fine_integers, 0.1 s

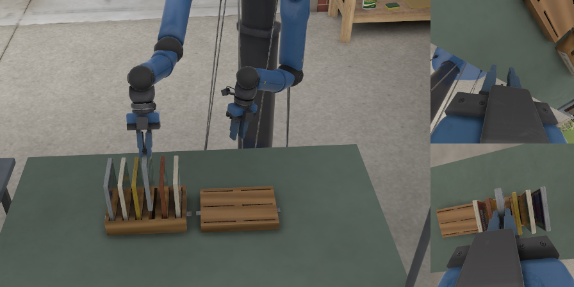R 760 27 277, 41 23 -88, 50 -87 0, 13. L 397 157 136, 19 -8 -98, 85 -49 20, 27. Base. Camera 1746 815 1303, -68 -38 -63, -47 88 -2
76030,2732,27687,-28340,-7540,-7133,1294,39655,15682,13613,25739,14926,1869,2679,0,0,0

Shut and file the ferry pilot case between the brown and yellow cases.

76056,2736,26947,-28339,-7540,-7131,0,39631,15663,13625,25739,14926,1872,2679,1,1,-1
